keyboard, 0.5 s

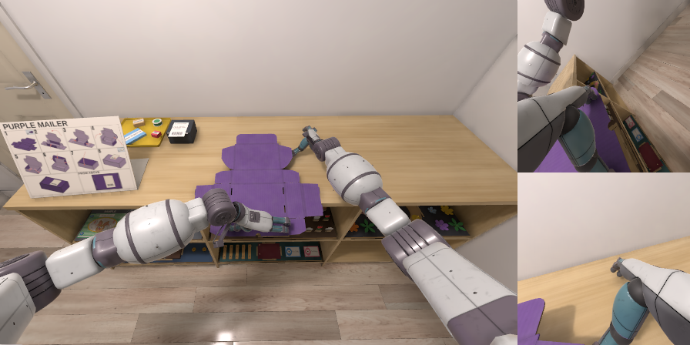R 187 694 810, -57 73 38, 48 -8 87, 119, tips 21 -45 130, 30 160 131, 6 160 132. L 0 733 366, 0 96 27, -100 0 0, 119, tips 21 44 130, 30 -160 131, 6 -160 132. Base. Head 0 48. Camera 708, 0 75 67, 100 0 0

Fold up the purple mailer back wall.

R> a1
